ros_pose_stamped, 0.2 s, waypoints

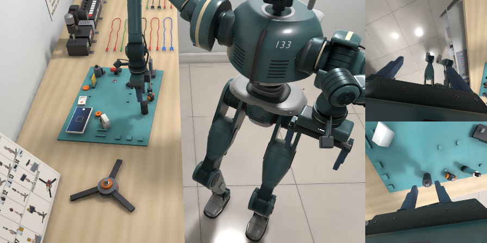R 199 -430 108, 1 1 -100, -89 -45 -1, 44. L 387 253 372, 0 0 -100, 0 -100 0, 110. Base. Camera 1003 269 1025, -59 -37 -71, -53 85 0
right_pose: {position: {x: 0.1989, y: -0.4300, z: 0.1081}, orientation: {x: -0.851, y: 0.525, z: 0.001, w: 0.008}}
right_gripper: {position: 0.0438}
left_pose: {position: {x: 0.3867, y: 0.2529, z: 0.3725}, orientation: {x: -1.000, y: 0.000, z: 0.000, w: 0.000}}
left_gripper: {position: 0.1100}
base: {forward: 0.0000, left: 0.0000, turn_left: 0.000}

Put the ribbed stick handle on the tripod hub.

right_pose: {position: {x: 0.1965, y: -0.4313, z: 0.1048}, orientation: {x: -0.850, y: 0.526, z: 0.003, w: 0.007}}
left_pose: {position: {x: 0.3869, y: 0.2528, z: 0.3725}, orientation: {x: -1.000, y: -0.001, z: 0.000, w: 0.000}}
